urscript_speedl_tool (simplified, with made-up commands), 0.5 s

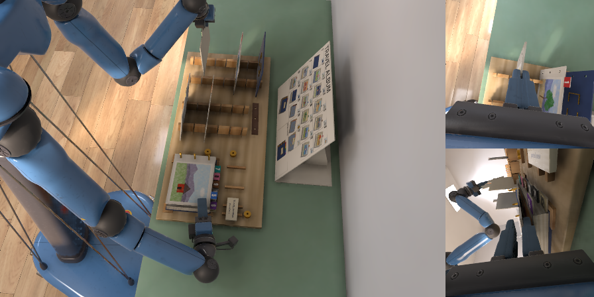R -62 1340 709, -8 9 99, 0 100 -9, 14. L -62 1159 1352, 11 84 53, 99 -7 -10, 2. Base. Camera 1399, 0 82 57, 100 0 0

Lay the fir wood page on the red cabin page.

right: speedl(in_tool([-0.004, 0.002, -0.024, -0.01, 0.00, 0.00]), a=5)
right: rq_move(217)
left: speedl(in_tool([0.045, -0.010, -0.135, -0.55, -0.01, -0.34]), a=5)
left: rq_move(255)
set_base([0.000, 0.000, 0.000])
